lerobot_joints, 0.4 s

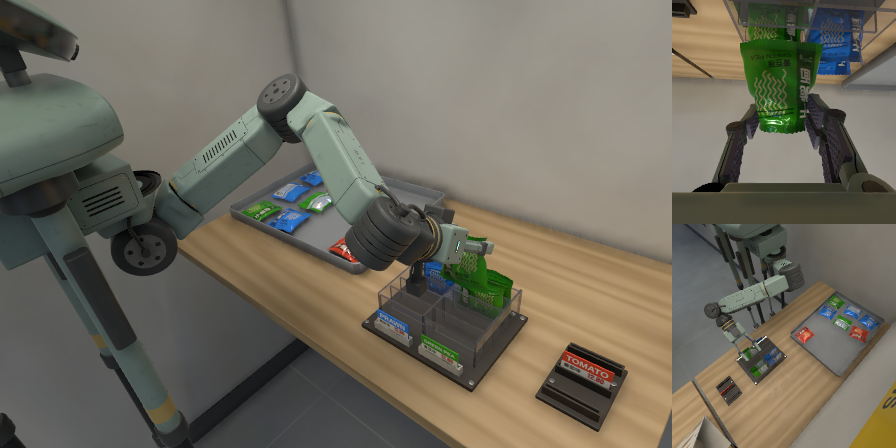R joints 20 120 98 104 112 106 59, 573 -463 1012, 84 2 -54, -4 100 -3, 57. Torso joints 619. Base. Camera 41 -764 1438, 55 65 -53, 70 -70 -12
{"j1.pos": 20.0, "j2.pos": 119.7, "j3.pos": 97.5, "j4.pos": 104.0, "j5.pos": 111.9, "j6.pos": 106.4, "j7.pos": 59.4, "grip.pos": 47, "t1.pos": 618.6, "forward.pos": 0.0, "left.pos": 0.0, "turn_left.pos": 0.0}

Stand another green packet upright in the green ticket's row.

{"j1.pos": 24.8, "j2.pos": 117.6, "j3.pos": 105.3, "j4.pos": 103.4, "j5.pos": 118.4, "j6.pos": 106.4, "j7.pos": 57.5, "grip.pos": 47, "t1.pos": 618.7, "forward.pos": 0.0, "left.pos": 0.0, "turn_left.pos": 0.0}
